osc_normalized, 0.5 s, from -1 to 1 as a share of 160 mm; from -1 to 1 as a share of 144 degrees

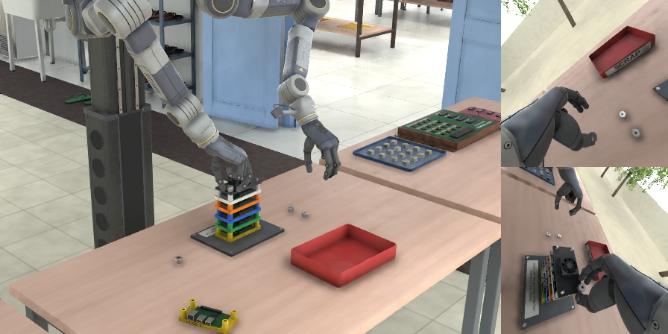R 403 -49 961, 0 0 -100, 61 79 0, 22, tips 15 29 124, 23 65 125, 6 66 125, -10 40 66, -22 39 59. L 428 268 917, 0 0 -100, -100 -2 0, 48, tips 15 -15 124, 24 -78 125, 7 -78 125, -10 -40 66, -21 -39 59. Base. Camera 1619 -1250 1686, -64 67 -37, 72 69 1

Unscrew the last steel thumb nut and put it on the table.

[0.008, 0.004, 0.002, 0.002, 0.000, -0.323, 0.55, 0.000, 0.000, 0.000, 0.000, 0.000, 0.000, 0.000, 0.000, 0.000, 0.000, 0.000, 0.000, 0.000, 0.000, 0.000, -0.001, -0.001, 0.001, 0.000, 0.000, 0.000, 0.00, 0.000, 0.000, 0.000, 0.000, 0.000, 0.000, 0.000, 0.000, 0.000, 0.000, 0.000, 0.000, 0.000, 0.000, 0.000, 0.000, 0.000, 0.000]
